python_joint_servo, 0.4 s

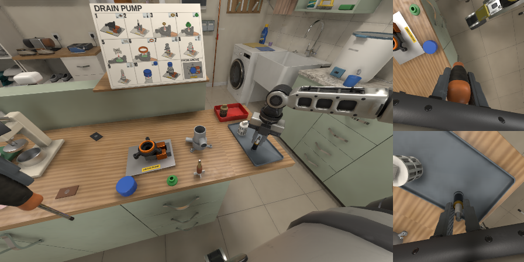R joints 93 80 -109 108 86 -74 78, 374 -395 60, 0 0 -100, -76 -65 0, 19. L joints 112 60 -79 132 -60 104 125, 280 200 287, -2 -1 -100, -74 67 1, 29. Torso joints 456. Base. Head -20 44. Camera 117 -28 473, 68 -25 -69, -34 -94 0
right.servo_j([1.618, 1.393, -1.900, 1.886, 1.494, -1.298, 1.365])
right.gripper.move(0.019)
left.servo_j([1.951, 1.039, -1.376, 2.297, -1.040, 1.809, 2.184])
left.gripper.move(0.029)
torso.move(0.456)
base.move(0.000, 0.000, 0.000)
head.move(-0.350, 0.767)

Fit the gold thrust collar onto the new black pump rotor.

right.servo_j([1.703, 1.389, -1.998, 1.890, 1.499, -1.277, 1.369])
right.gripper.move(0.034)
left.servo_j([1.951, 1.039, -1.375, 2.297, -1.039, 1.810, 2.184])
left.gripper.move(0.000)
head.move(-0.348, 0.766)
